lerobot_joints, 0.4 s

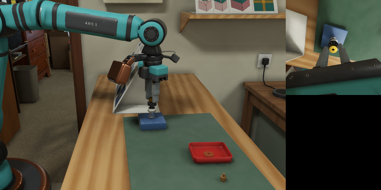R joints 0 12 85 0 82 136, 785 5 116, 0 0 -100, 70 -71 0, 28. Base. Camera 901 -863 450, -16 92 -35, 99 17 0
{"j1.pos": -0.3, "j2.pos": 12.4, "j3.pos": 85.2, "j4.pos": 0.1, "j5.pos": 82.3, "j6.pos": 135.8, "grip.pos": 26, "forward.pos": 0.0, "left.pos": 0.0, "turn_left.pos": 0.0}

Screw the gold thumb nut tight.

{"j1.pos": -0.5, "j2.pos": 12.2, "j3.pos": 85.4, "j4.pos": -0.1, "j5.pos": 81.9, "j6.pos": 81.9, "grip.pos": 26, "forward.pos": 0.1, "left.pos": 0.0, "turn_left.pos": 0.0}
